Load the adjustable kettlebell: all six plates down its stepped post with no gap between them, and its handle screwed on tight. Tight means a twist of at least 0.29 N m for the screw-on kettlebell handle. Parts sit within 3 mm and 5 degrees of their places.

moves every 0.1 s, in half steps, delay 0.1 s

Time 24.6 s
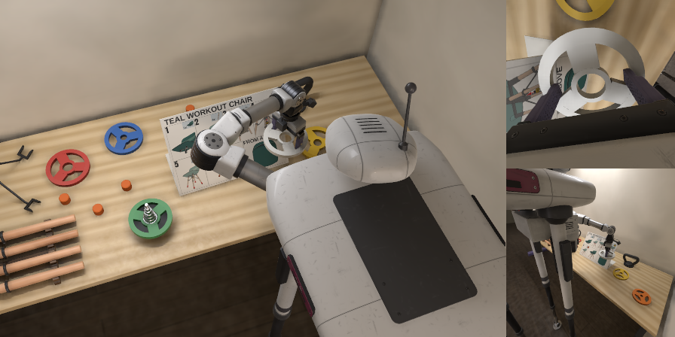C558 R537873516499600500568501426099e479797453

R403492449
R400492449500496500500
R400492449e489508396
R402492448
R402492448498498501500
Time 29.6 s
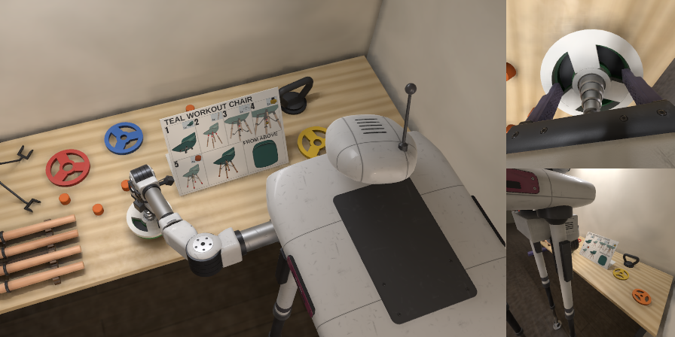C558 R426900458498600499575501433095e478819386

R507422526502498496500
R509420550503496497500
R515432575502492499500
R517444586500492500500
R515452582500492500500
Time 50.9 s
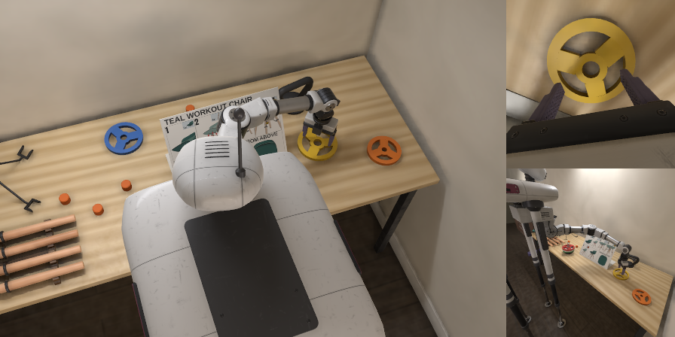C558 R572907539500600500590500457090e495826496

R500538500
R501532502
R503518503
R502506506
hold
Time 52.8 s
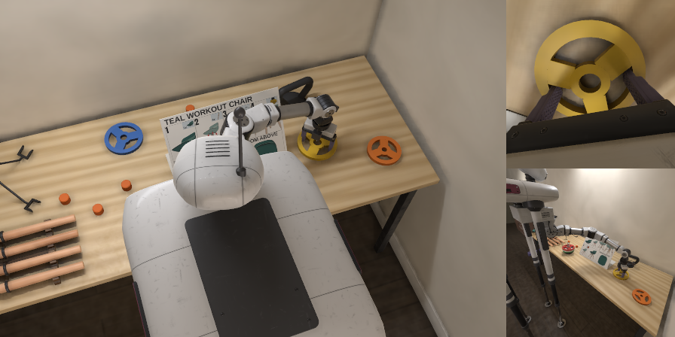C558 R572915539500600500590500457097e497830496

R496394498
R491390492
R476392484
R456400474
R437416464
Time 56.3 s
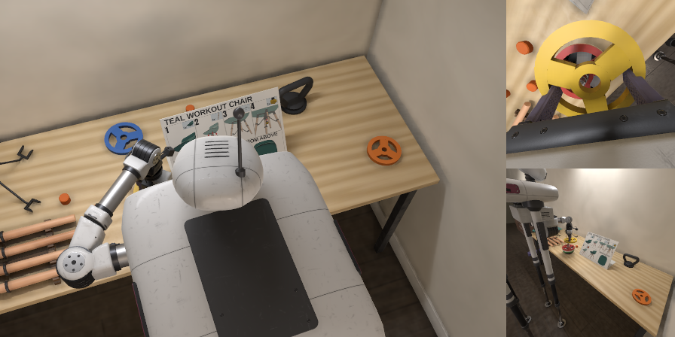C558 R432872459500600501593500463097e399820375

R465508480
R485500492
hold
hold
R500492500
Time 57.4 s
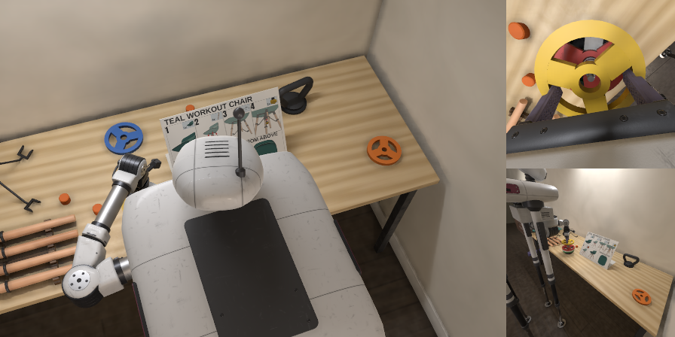C558 R424882455501600501593500464097e402825367

R502552499500500500500e503530497
R502538499e503526500
R502526499
R502518499
R500506500
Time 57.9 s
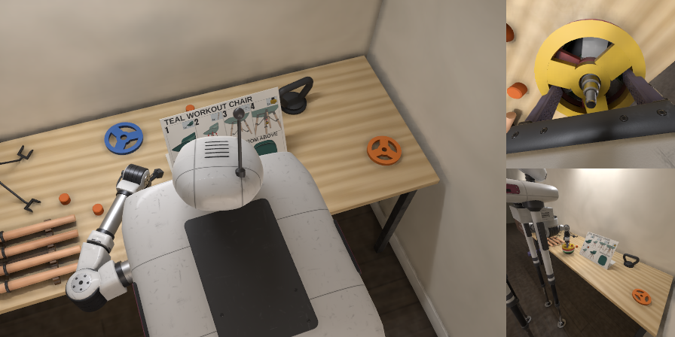C558 R424895455500600501593500464097e403832367

R500498500
hold
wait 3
R500498500500500500493
hold
hold
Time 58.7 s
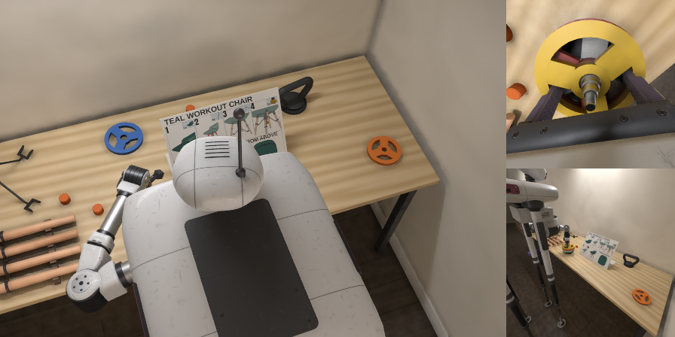C558 R424896455500600501593500464096e403833367

hold
R500494500
R499478498
R497460503
R493442517497498500500
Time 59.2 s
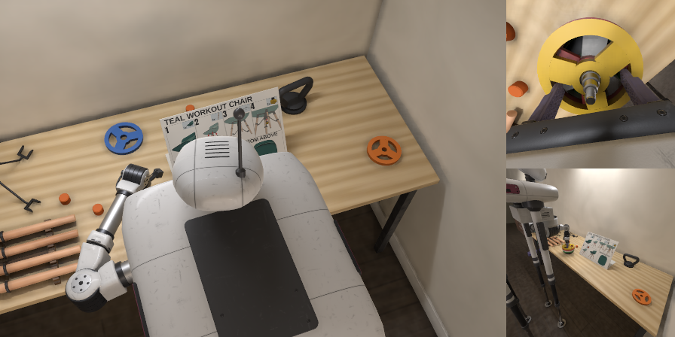C558 R424892455500600501593500464090e403832367

R486442539
R473470566500496500500
R467500587500496500500e471506586
R465514597500496500500
R465516597501494502500
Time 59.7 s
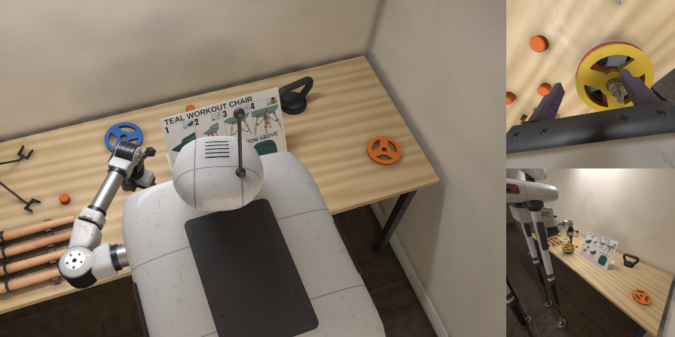C558 R418884471501600499594499466090e397827381

R463516595501494502500
R463514595501496502500
R463516595501496502500
R463516595501494502500
R462516597501494502500
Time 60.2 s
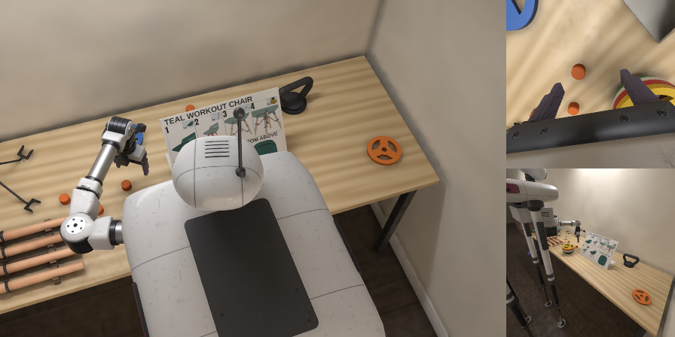C558 R408888497501600499596499471090e393828405

R462514597501496502500e511512589
R462514597501496502500
R463516595501494502500
R463516598501494502500
R463514595503496503500
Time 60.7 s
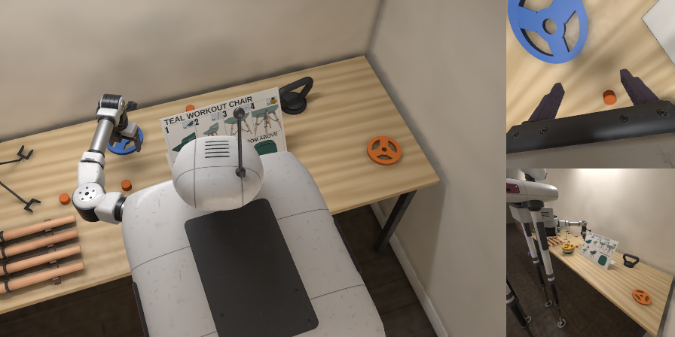C558 R398893522501600499597499476090e396830430

R466512585503496503500
R471512573501496502500
R478508554501496502500
R485506534
hold
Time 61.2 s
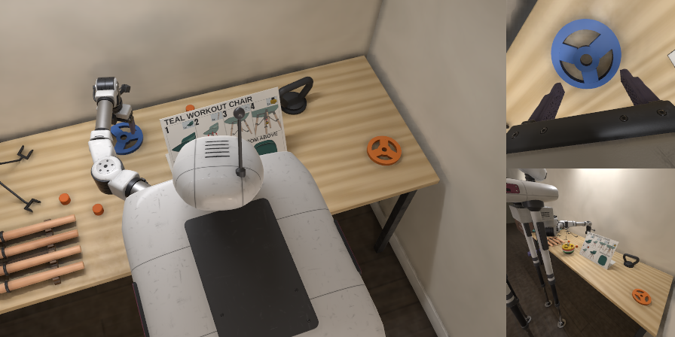C558 R391896542501600499598499479090e406830453

hold
hold
hold
hold
R498514501500500500491
R498530501500502500500
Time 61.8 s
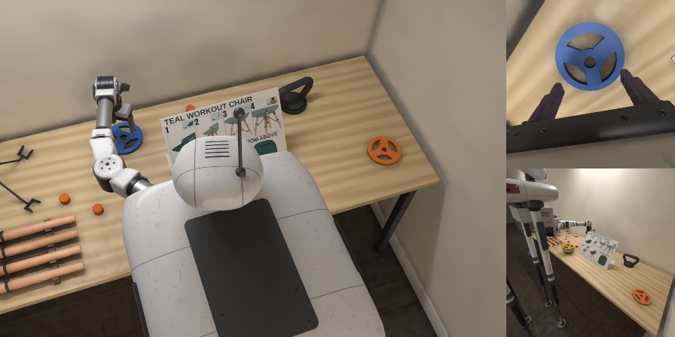C558 R390896543500600500598500479090e407830454

R500542500
R500544500501502502500
R500546500
R500544503501502502500
R500540500500502500500
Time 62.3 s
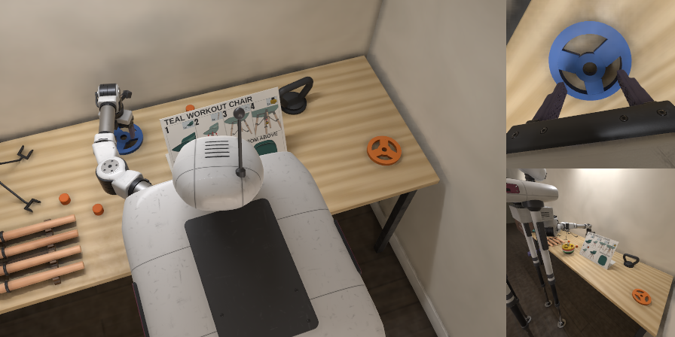C558 R390906543500600500598500478081e408835455

R500536500
R498530501
R501524502
R501514504
R501504507
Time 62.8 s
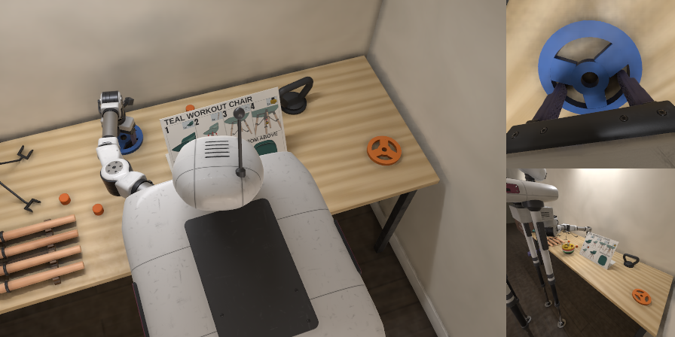C558 R390916543500600500597500477081e410839457

hold
hold
hold
R501502504503500500529
hold
hold
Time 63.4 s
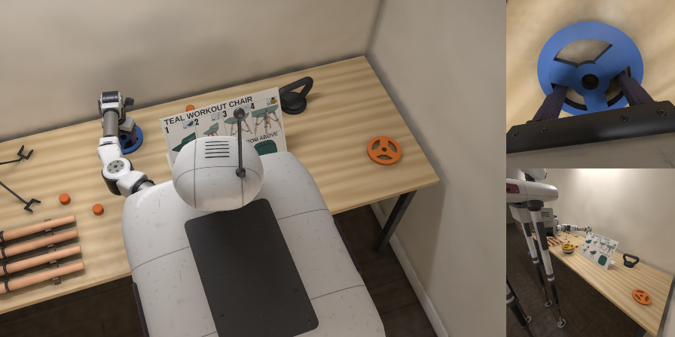C558 R390916543500600500597500477081e411840457

hold
R500502503
R500498503
R500486503
R500468500
R503436492
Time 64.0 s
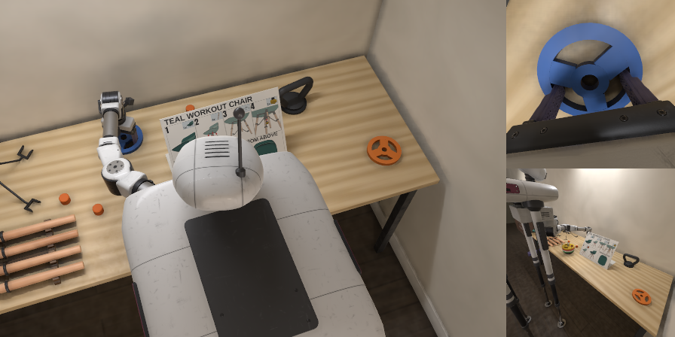C558 R390916544501600500597499477088e411840457

R509412477
R518420447
R530438421500498500500e450480409
R535448406
R535448403
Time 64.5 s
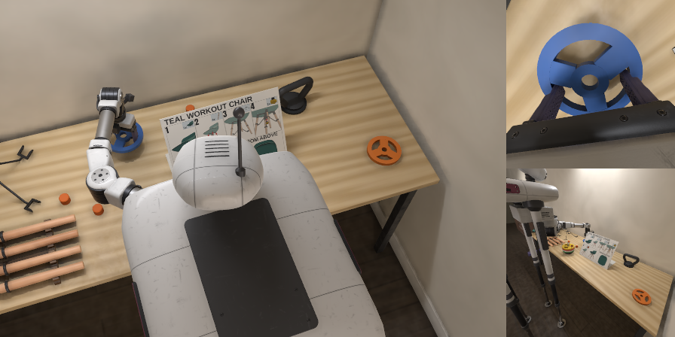C558 R394900533499600500597501477088e401833443

R535448403
R537448402500498497500
R538448403
R537448402
R537452402e494488410
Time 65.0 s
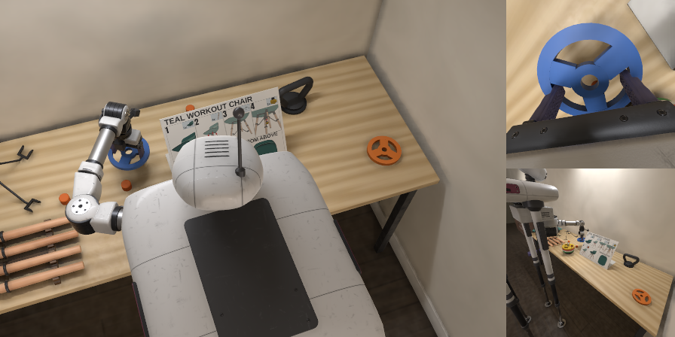C558 R404888508500600501598500478088e394828417

R538458401500498500500
R538462401
R538466398499498498500
R538472398
R538476398
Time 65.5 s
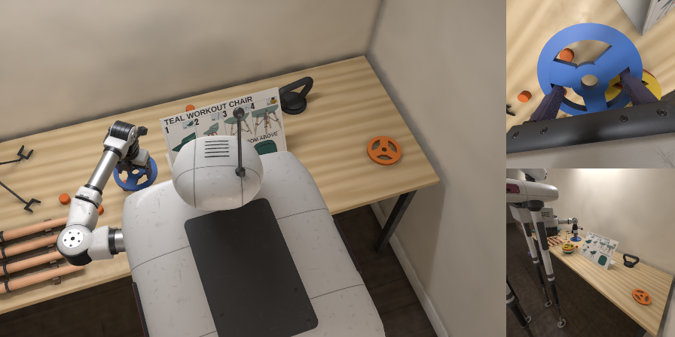C558 R414878481499600501598501479088e394824393

R537482402
R533486413e529504417
R526490435
R516492457
R509492479
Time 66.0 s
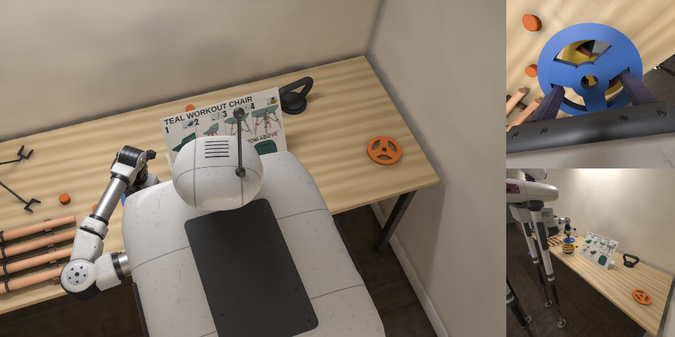C558 R423875457499600501598501480088e401824370

hold
R500494500
hold
hold
hold
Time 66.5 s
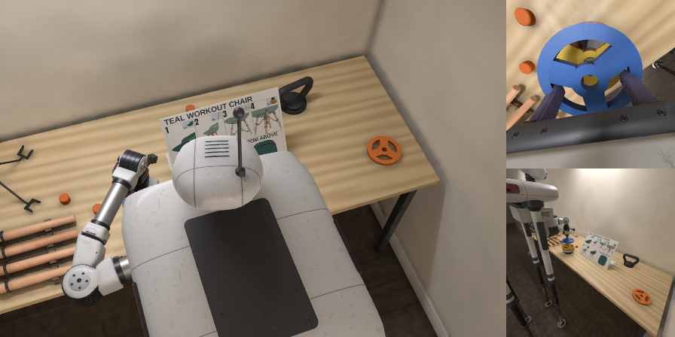C558 R424875455499600501598501480088e402824367

hold
R500508500
R499526498499498498500
R499542498
R502548499
R502542499
